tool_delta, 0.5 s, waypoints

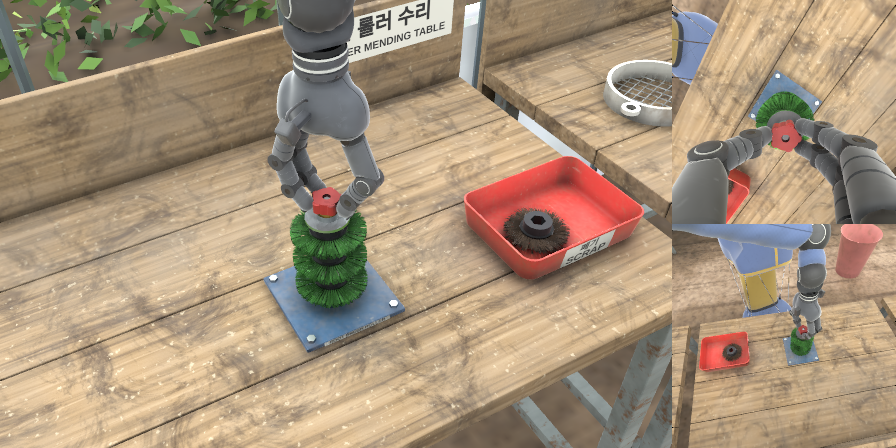R -31 562 678, 0 100 0, -84 0 54, 28, tips 0 -26 177, 15 24 177, -15 25 178. Base. Camera 746, -3 67 74, 100 4 0

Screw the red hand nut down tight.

R498501500500499404523t500489500i500512500m500511500 B500500500
